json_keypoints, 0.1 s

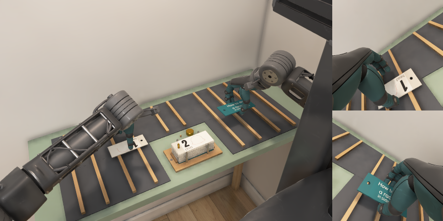R 600 -216 887, 1 7 -100, 99 12 2, 47, tips 15 15 124, 24 77 126, 7 77 126, -10 42 61. L 603 159 872, 2 0 -100, -99 -13 -2, 61, tips 15 -9 125, 23 -84 125, 6 -85 125, -10 -40 66. Base. Camera -22 193 1469, 75 -20 -63, -31 -95 -6
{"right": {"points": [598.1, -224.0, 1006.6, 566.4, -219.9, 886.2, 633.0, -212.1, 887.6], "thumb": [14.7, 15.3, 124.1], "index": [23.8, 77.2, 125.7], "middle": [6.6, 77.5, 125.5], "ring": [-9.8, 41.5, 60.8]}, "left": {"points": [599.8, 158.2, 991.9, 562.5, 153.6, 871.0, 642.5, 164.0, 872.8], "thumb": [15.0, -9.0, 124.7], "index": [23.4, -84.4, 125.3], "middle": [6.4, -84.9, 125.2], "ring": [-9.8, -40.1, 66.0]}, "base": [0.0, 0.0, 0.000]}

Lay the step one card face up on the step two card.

{"right": {"points": [598.0, -223.7, 1006.6, 573.8, -218.8, 886.4, 625.4, -212.7, 887.5], "thumb": [15.1, 19.5, 123.9], "index": [23.7, 75.0, 125.6], "middle": [6.5, 75.0, 124.7], "ring": [-9.8, 41.6, 60.7]}, "left": {"points": [599.5, 158.3, 969.8, 561.9, 153.7, 848.9, 642.2, 164.2, 850.7], "thumb": [14.9, -8.9, 124.7], "index": [23.4, -84.7, 125.3], "middle": [6.3, -85.2, 125.3], "ring": [-9.8, -40.1, 65.8]}}
